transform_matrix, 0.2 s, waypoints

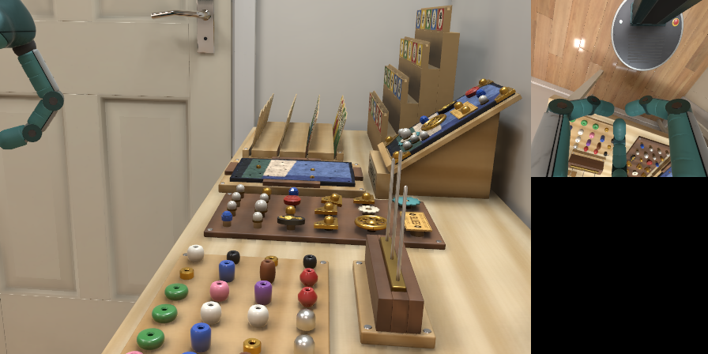R 197 -199 128, 0 0 -100, 49 87 0, 19, tips 0 -17 136, 15 9 136, -15 9 136. Base. Camera 289 -753 248, 29 92 -27, 96 -29 2
matrix: -0.870 0.493 -0.004 0.197 0.493 0.870 -0.002 -0.199 0.003 -0.004 -1.000 0.128; gripper: 0.019; thumb: 0.000 -0.017 0.136; index: 0.015 0.009 0.136; middle: -0.015 0.009 0.136
base: 0.000 0.000 0.000

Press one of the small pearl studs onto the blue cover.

matrix: -0.870 0.493 -0.001 0.195 0.493 0.870 -0.003 -0.198 -0.001 -0.003 -1.000 0.128; index: 0.016 0.009 0.136; middle: -0.016 0.009 0.136
base: 0.034 0.001 0.071
